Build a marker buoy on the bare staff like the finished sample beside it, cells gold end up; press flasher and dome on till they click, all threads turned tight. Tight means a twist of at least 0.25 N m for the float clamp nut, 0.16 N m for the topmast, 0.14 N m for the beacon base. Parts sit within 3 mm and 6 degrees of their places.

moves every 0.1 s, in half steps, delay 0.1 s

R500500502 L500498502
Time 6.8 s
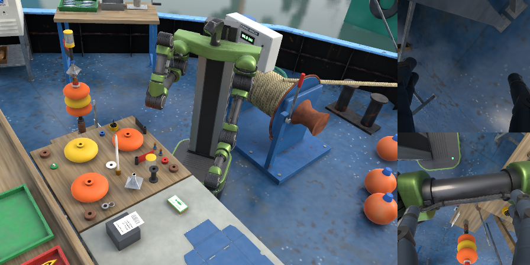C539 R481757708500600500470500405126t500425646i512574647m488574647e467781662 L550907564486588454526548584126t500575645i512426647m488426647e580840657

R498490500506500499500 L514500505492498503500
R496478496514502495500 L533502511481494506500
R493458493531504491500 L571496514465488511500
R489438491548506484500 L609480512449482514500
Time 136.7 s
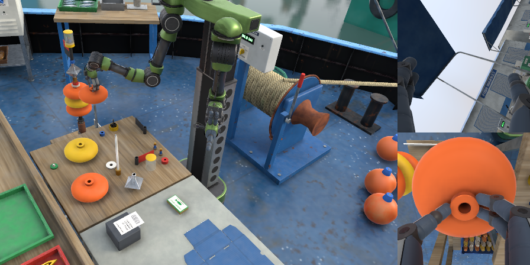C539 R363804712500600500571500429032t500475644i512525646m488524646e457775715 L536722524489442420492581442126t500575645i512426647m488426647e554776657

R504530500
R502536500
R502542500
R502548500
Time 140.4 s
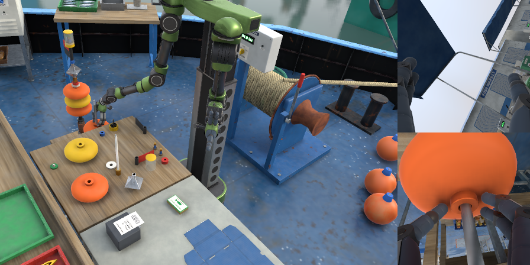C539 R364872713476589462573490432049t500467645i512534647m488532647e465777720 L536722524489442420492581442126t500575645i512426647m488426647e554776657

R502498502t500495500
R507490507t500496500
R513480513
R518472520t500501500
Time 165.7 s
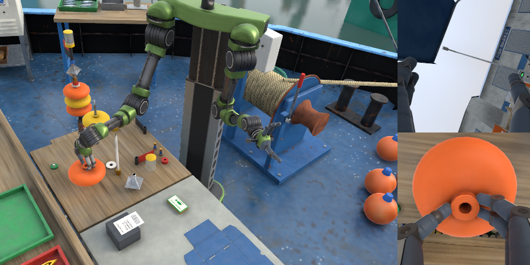C539 R390812559500600499578499437032t500476644i512526646m488525646e446764623 L603722514524442423518581444126t500575645i512426647m488426647e562776642

R482500663502502500500
R486508663
R486514659
R487514653
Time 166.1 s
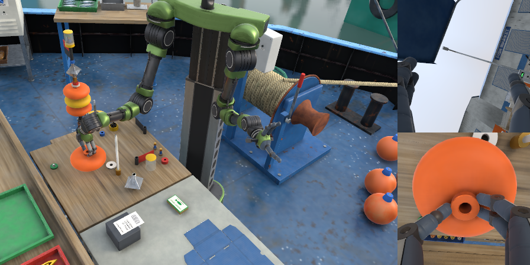C539 R387813580500600499577500436032t500476644i512525646m488525646e449771636 L603722514524441423518581444126t500575645i512426647m488426647e562776642

R488514639500502500500
R489512624
R491510600
R493508580502502500500
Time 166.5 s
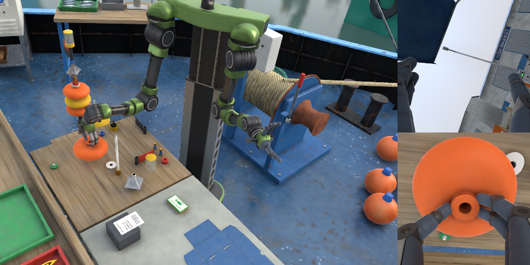C539 R384815603500600499577499436032t500476644i512525646m488525646e456777652 L603722514524441423518581444126t500575645i512426647m488426647e563776642

R495504552
hold
hold
hold
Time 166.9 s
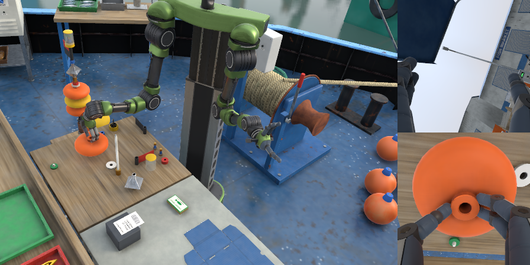C539 R383816609500600500576500435032t500476644i512525646m488525646e458777655 L603722514524442423518581444126t500575645i512426647m488426647e563776642

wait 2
R502490502e500492500 L502492502e500492500
R502478502e500480500 L502480502e500480500
R502460502e500462500 L502462502e500464500
R502444502e500450500 L502446502e500452496
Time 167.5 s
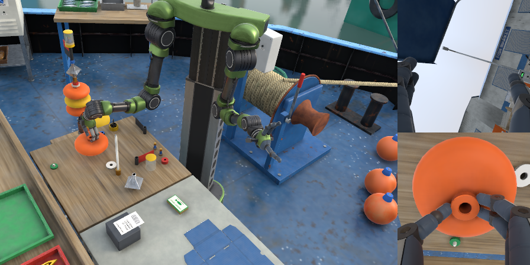C539 R383815609500600500576500435032t500476644i512525646m488525646e458776656 L603721514524442423518581444126t500575645i512426647m488426647e563775642

R502430502e498444498 L502430502e503446492
R502430502e498442498 L502430502e503444494
R500434500e498442498 L502434502e502442496
R500438500e500442500 L502440502e500442500
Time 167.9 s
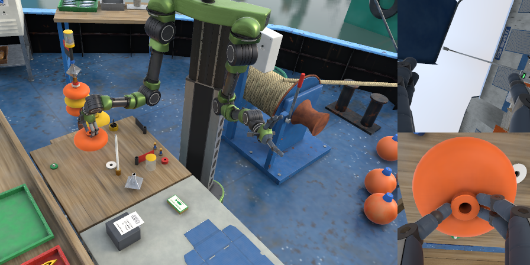C539 R383806609500600500576500435032t500476644i512526646m488525646e458769655 L603712514524441423518581444126t500575645i512426647m488426647e563767641

R500440500e500442500 L502442502e500442500
R502440502e500442500 L502444502e500442500
R502440502e500442500 L502442502e500442500
R502440502e500442500 L502442502e500442500
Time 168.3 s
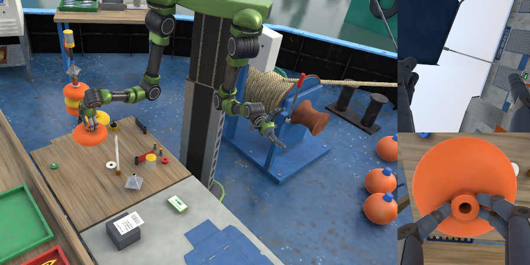C539 R383797609500600500576500435032t500476644i512526646m488525646e458760655 L603703514524442423518581444126t500575645i512426647m488426647e563758641

R502440502e500442500 L504442502e500442500
R502440502e500442500 L502442502e500442500
R502446502e502442500 L502448502e500442502
R502458502e502446502 L502460502e497444506
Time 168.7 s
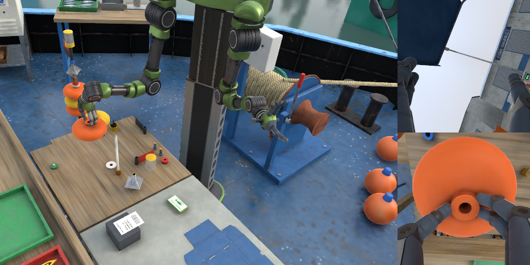C539 R383788609500600500576500435032t500476644i512526646m488525646e458751655 L603694514524442423518581444126t500575645i512426647m488426647e563750641

L502476502
hold
hold
hold
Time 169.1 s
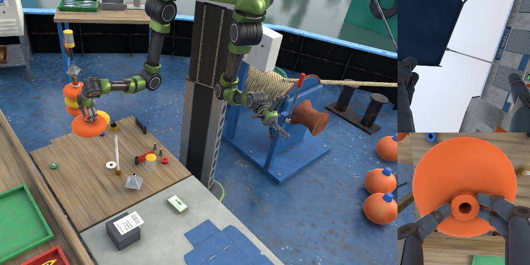C539 R383783609500600500576500435032t500476644i512526646m488525646e458744656 L603689514524442423518581444126t500575645i512426647m488426647e563743642

R499496506
R493502536
R486508573
R480514615
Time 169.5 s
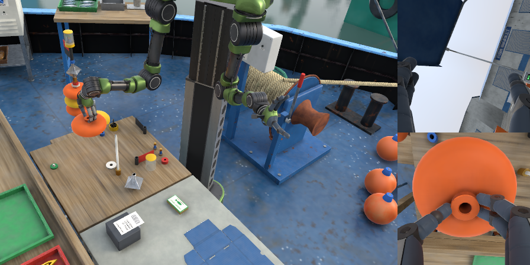C539 R382784613500600500576500435032t500476644i512526646m488525646e459745657 L603689513524442423518581444126t500575645i512426647m488426647e563743642

R475516646
R473518666
R470516676
R472518678
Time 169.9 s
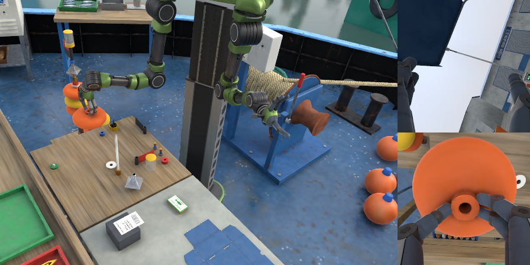C539 R378787636501600499576499435032t500476644i512525646m488525646e466745664 L603689514524441423518581444126t500575645i512426647m488426647e563743642

R472518678
R472520678
R470520680
R470524680
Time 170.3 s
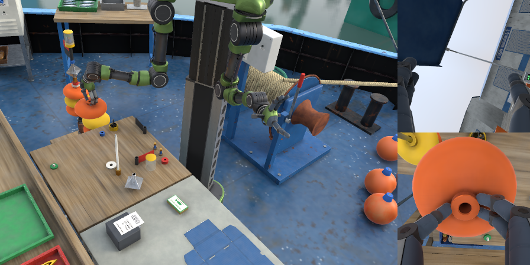C539 R373790663501600499576499435032t500476644i512525646m488525646e470746667 L603689514524442423518581444126t500575645i512426647m488426647e563743642

R470526680
R470532678
R473534672
R476536657
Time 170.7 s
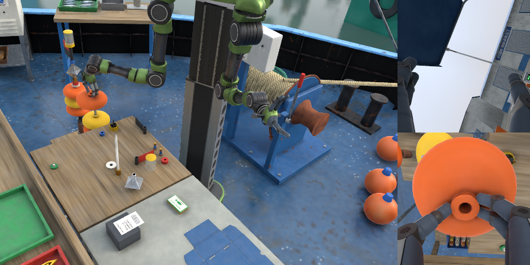C539 R368795689501600499576499435032t500476644i512525646m488525646e466746667 L603689514524441423518581444126t500575645i512426647m488426647e563743642

R480536639
R484532615
R488526591
R495516560 L504500500
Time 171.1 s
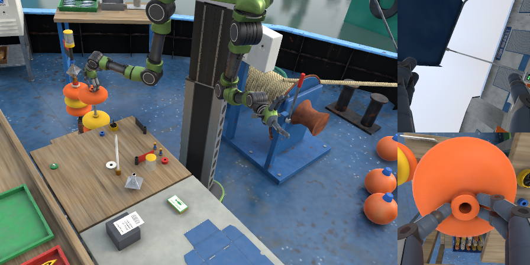C539 R365800707501600499576499435032t500476644i512525646m488525646e461745670 L603689514524441423518581444126t500575645i512426647m488426647e563743642

hold
hold
hold
hold
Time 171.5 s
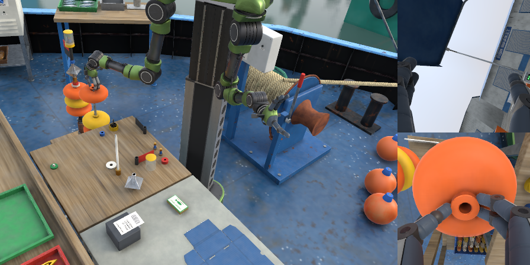C539 R364801712500600500576499435032t500476644i512526646m488525646e458745671 L603689514524441423518581444126t500575645i512426647m488426647e563743642

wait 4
R502498498
hold
hold
hold
R502506502500500502500t500523491i500479493m500478492
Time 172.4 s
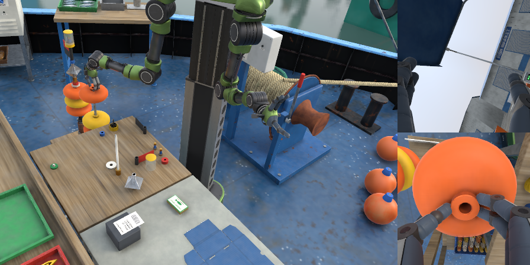C539 R364801712500600500576500435032t500476644i512526646m488525646e458745671 L603689514524441423518581444126t500575645i512426647m488426647e563743642

R502514502498500502500
R502524502
R500526502
R500528502
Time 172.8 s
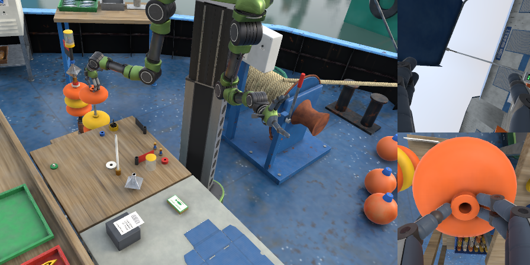C539 R364804712500600499576499435032t500476644i512525646m488525646e458745671 L603689514524441423518581444126t500575645i512426647m488426647e563743642

R500528502
R502534500
R502540500
R502546500
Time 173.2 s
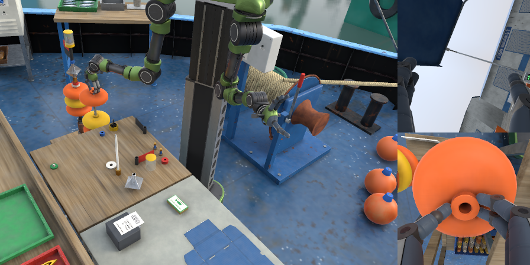C539 R364809713500600499576499435032t500476644i512525646m488525646e457745672 L603689514524441423518581444126t500575645i512426647m488426647e563743642

R502550500
R502558500500500502500
R502566500
R502578500
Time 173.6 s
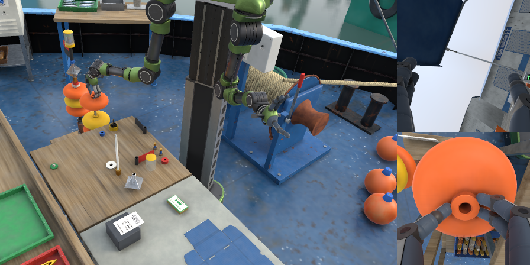C539 R363819712499600499576500435032t500476644i512525646m488525646e456744672 L603689514524441423518581444126t500575645i512426647m488426647e563743642

R502584500
R502580500
R502568500
R502550500
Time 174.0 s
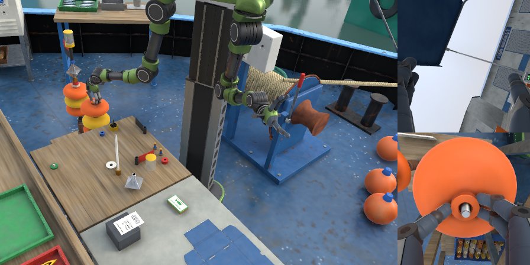C539 R363830712499600498576500435032t500476644i512525646m488525646e453744673 L603689514524441423518581444126t500575645i512426647m488426647e563743642

R502534500
R502518500
hold
hold
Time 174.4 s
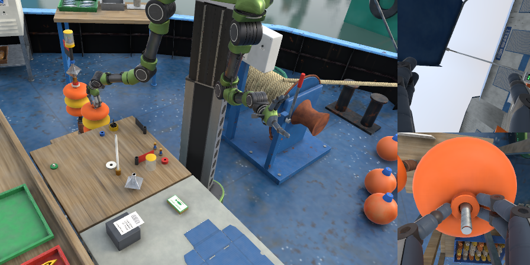C539 R363836712499600499576500435032t500476644i512525646m488525646e451743674 L603689514524441423518581444126t500575645i512426647m488426647e563743642

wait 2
Rt500512496i500489497m500489497
Rt500499500i500499500m500499500
Rt500499500i500501500m500501500
Rt500498500i500503500m500503500
Rt500497500i500504500m500504500
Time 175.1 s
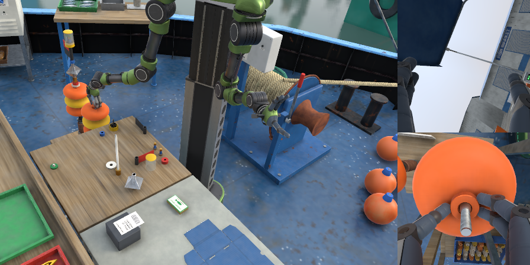C539 R364836712499600499576500435037t500473645i512527646m488527646e451743674 L603689514524441423518581444126t500575645i512426647m488426647e563743642

Rt500493500i500507500m500506500
Ri500505500m500506500
R502500500m500504500
Rt500497500
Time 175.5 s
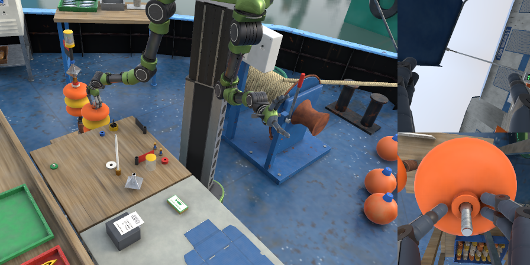C539 R364836712499600499576500435048t500467645i512533646m488533646e451743674 L603689514524441423518581444126t500575645i512426647m488426647e563743642

hold
R502492500
R502478500
R502466500
R502458500
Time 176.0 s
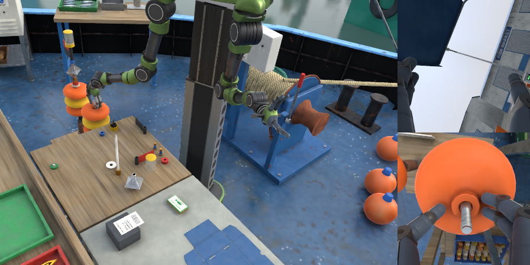C539 R364834712499600499576500435051t500465645i512533646m488534646e451743674 L603689514524441423518581444126t500575645i512426647m488426647e563743642

R502456500
R502454500
R502454500
R502454500
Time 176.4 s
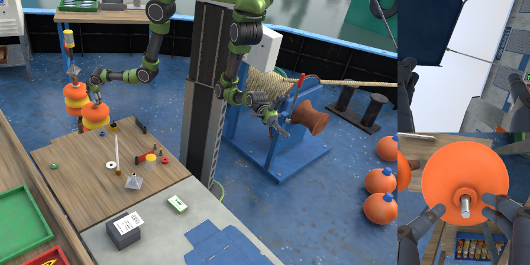C539 R364827712499600499576500435051t500465645i512533646m488534646e454744673 L603689514524441423518581444126t500575645i512426647m488426647e563743642

R502454500t500492500i500509500m500508500
R500452502t500492500
R505452492502494498500t500493500m500507500
R510450477502486496500
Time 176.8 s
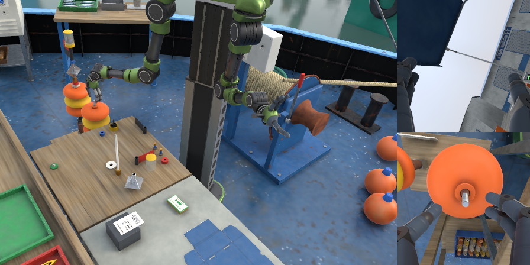C539 R363821712499600499576500435064t500459645i512540646m488540646e456744672 L603689514524441423518581444126t500575645i512426647m488426647e563743642

R522456450504476496500
R533464417504466496500
R546478386504462496500
R554488360504458496500
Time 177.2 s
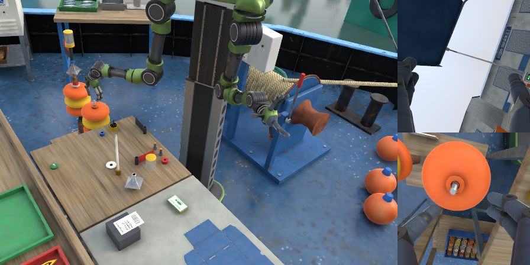C539 R367814704501600501584500445068t500457645i512542646m488541646e461745670 L603689514524441423518581444126t500575645i512426647m488426647e563743642

R562498345504456496500
R567504337504456496500
R567508335504456496500
R567512333504458496500
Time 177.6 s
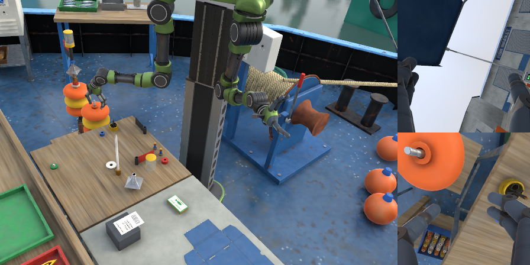C539 R377814678502600505595499468068t500457645i512542646m488542646e478745666 L603689514524442423518581444126t500575645i512426647m488426647e563743642

R565514333504458498500
R565516333504458498500
R565518333502456500500
R565518333498456500500
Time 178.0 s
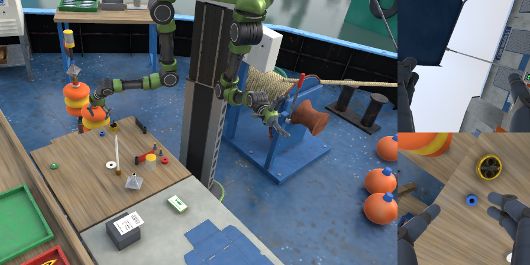C539 R387816653501600509600499490068t500457645i512542646m488542646e485744671 L603689514524442423518581444126t500575645i512426647m488426647e563743642

R567518333496454500500
R565518333494452497500
R567520333492450497500
R565520333490448497500
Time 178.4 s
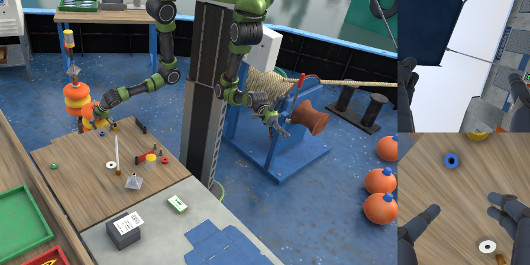C539 R396819631500600509599499512068t500457645i512542646m488542646e484744675 L603689514524442423518581444126t500575645i512426647m488426647e563743642

R565520335488448497500
R564522339488448495500
R559524349488450495500
R552528364490452495500
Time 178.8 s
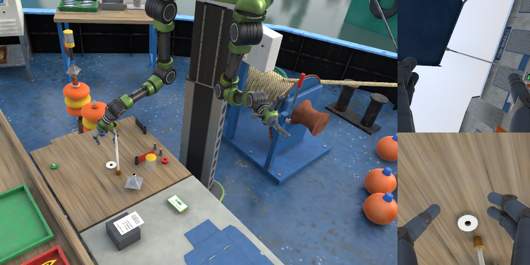C539 R407822603500600504591499542068t500457645i512542646m488542646e476745674 L603689514524442423518581444126t500575645i512426647m488426647e563743642

R542532389492456495500
R534536415496460496500
R523532444496470498500
R513520469
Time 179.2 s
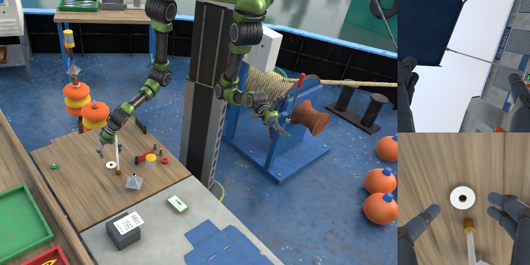C539 R413827589501600502581498559068t500457645i512542646m488542646e472746669 L603689514524442423518581444126t500575645i512426647m488426647e563743642

R505510486
hold
hold
hold
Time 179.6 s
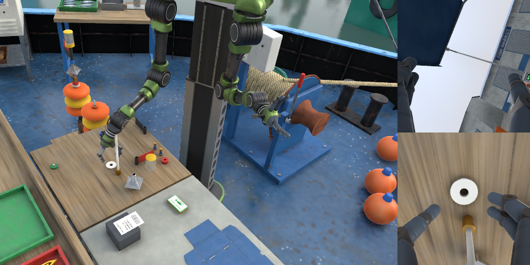C539 R414829586501600501577499563068t500457645i512542646m488542646e470746666 L603689514524442423518581444126t500575645i512426647m488426647e563743642

R500498502500500500500
R500506502
R500520502
R500534504
R502542504500498500500
R500544504
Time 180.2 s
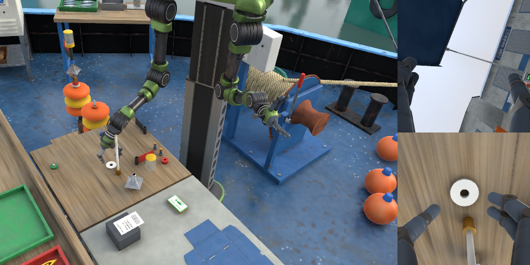C539 R414832586501600501577498563068t500457645i512542646m488542646e469746665 L603689514524442423518581444126t500575645i512426647m488426647e563743642

R500544504
R500540502
R502534502500500500500
R502528502
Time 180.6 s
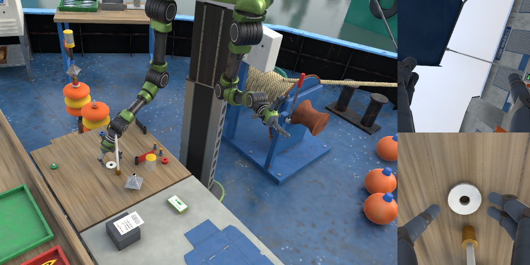C539 R414839587501600501577498564068t500457645i512542646m488542646e468746663 L603689514524442423518581444126t500575645i512426647m488426647e563743642

R502522502
R500516502
hold
R500504502
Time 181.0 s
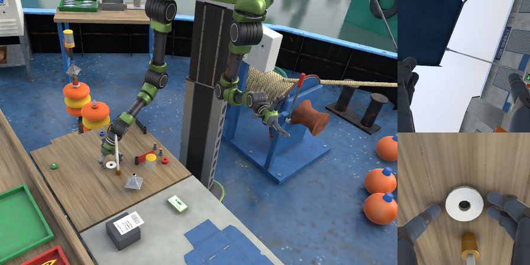C539 R414842587501600501577498564068t500457645i512542646m488542646e467745662 L603689514524442423518581444126t500575645i512426647m488426647e563743642

Rt500500501
Rt500506501i500495500m500495500
hold
Rt500505500i500495500m500495500
Rt500505500i500495500m500495500
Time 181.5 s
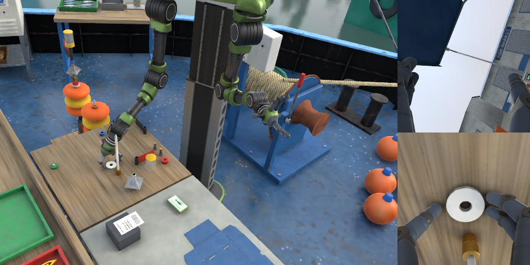C539 R413843586501600501577499564061t500460646i512538646m488538646e467745661 L603689514524442423518581444126t500575645i512426647m488426647e563743642

Rt500505500i500495500m500495500
Rt500505500i500495500m500495500
Rt500505500i500495500m500495500
Rt500505500i500495500m500495500
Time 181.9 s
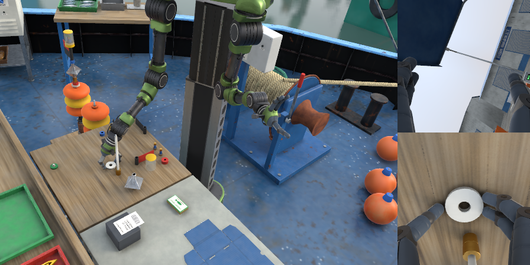C539 R413843586501600500577499564054t500462646i512534646m488533646e467745661 L603689514524442423518581444126t500575645i512426647m488426647e563743642

Rt500505500i500495500m500495500
Rt500501500i500500501m500499500
Rt500510498i500495499m500494499
Rt500518496i500488497m500488497
Rt500524494i500484496m500484496
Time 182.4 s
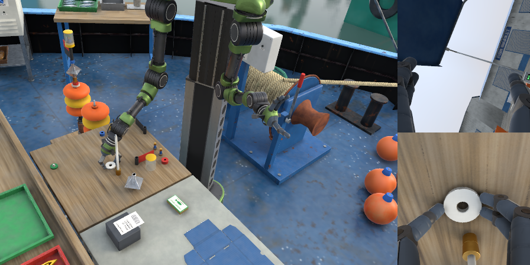C539 R413843586501600501577499564049t500464645i512531647m488530647e467745661 L603689514524442423518581444126t500575645i512426647m488426647e563743642

Ri500484496m500484496
Ri500482495m500482495
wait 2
R502486504
R501470508500504498500
